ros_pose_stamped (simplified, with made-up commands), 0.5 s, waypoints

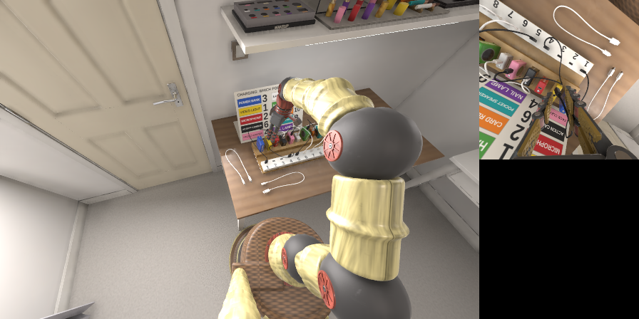R 569 23 170, 3 4 -100, -77 63 0, 27. Base. Camera 44 192 816, 51 0 -86, 1 -100 0
pose: {position: {x: 0.5690, y: 0.0226, z: 0.1697}, orientation: {x: -0.428, y: 0.904, z: 0.011, w: 0.024}}
gripper: {position: 0.0266}
base: {forward: 0.0000, left: 0.0000, turn_left: 0.000}

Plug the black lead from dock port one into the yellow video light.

pose: {position: {x: 0.5765, y: 0.0221, z: 0.1730}, orientation: {x: -0.707, y: 0.707, z: 0.002, w: 0.002}}
